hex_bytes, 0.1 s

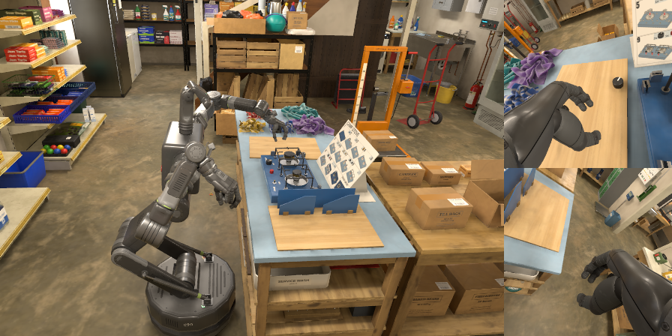R -65 718 1020, 0 100 0, 97 0 -26, 26, tips 15 26 125, 24 67 125, 6 68 125, -10 40 66, -21 39 60. L 195 856 1891, 12 97 -22, -84 -2 -54, 44, tips 15 -17 124, 24 -76 125, 6 -77 125, -10 -40 66, -21 -39 59. Base. Camera 962, 2 49 87, 100 -3 0

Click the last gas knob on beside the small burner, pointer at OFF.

7FF806802800800800BAC8008008008008008008008008008008008008008008008B16FE86C7D083D8AB88C800800800800800800800800800800800800800800800800800800
